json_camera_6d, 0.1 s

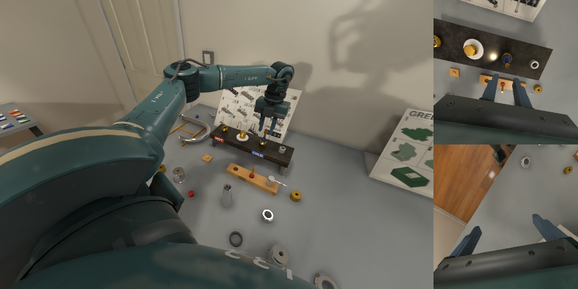R 494 136 54, 0 76 65, -31 -62 72, 110. L 197 -60 599, 0 76 65, 85 34 -41, 31. Base. Head 47 40. Camera 533, 0 -77 -64
{"right": {"position": [0.494, 0.136, 0.054], "rotation": [-0.951, 0.198, -0.238, -0.310, -0.618, 0.723], "gripper": 0.110}, "left": {"position": [0.197, -0.060, 0.599], "rotation": [0.532, -0.550, 0.644, 0.847, 0.345, -0.405], "gripper": 0.031}, "base": [0.000, 0.000, 0.000], "head": [0.823, 0.700]}

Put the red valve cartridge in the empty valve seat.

{"right": {"position": [0.494, 0.136, 0.054], "rotation": [-0.951, 0.198, -0.238, -0.310, -0.617, 0.723], "gripper": 0.110}, "left": {"position": [0.174, -0.013, 0.580], "rotation": [0.532, -0.548, 0.646, 0.847, 0.344, -0.405], "gripper": 0.031}, "base": [0.000, 0.000, 0.000], "head": [0.821, 0.699]}
